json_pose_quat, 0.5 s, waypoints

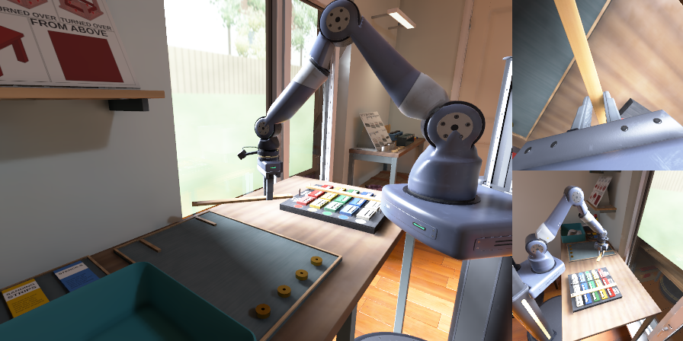R 454 -260 92, 0 0 -100, 10 -100 0, 23. Base. Camera 603 598 395, -12 -96 -24, -99 13 -1
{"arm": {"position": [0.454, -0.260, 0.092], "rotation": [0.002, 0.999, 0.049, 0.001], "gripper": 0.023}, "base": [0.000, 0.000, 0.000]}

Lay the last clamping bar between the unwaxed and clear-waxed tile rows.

{"arm": {"position": [0.249, -0.254, 0.093], "rotation": [0.001, 0.973, -0.233, -0.001], "gripper": 0.014}}
